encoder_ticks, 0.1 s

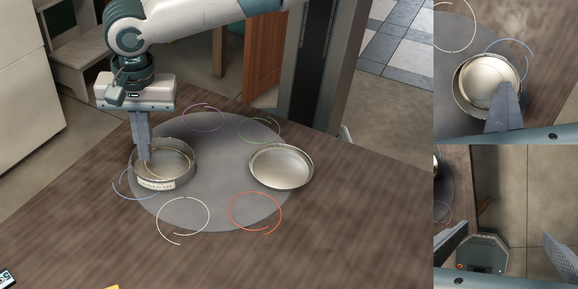R joints 104 28 -90 85 -78 98 -123, 664 -148 286, 0 0 -100, 0 -100 0, 128. L joints 87 12 -102 47 -84 78 -105, 789 135 41, 0 -1 -100, 64 -77 0, 0. Torso joints 709. Camera 1151 632 615, -55 -49 -68, -67 75 1
3232,2366,1023,3011,1157,3157,654,128,3033,2186,887,2587,1097,2937,850,0,709

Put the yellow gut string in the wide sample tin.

3232,2366,1023,3012,1157,3157,654,128,3018,2184,885,2579,1091,2923,846,0,709
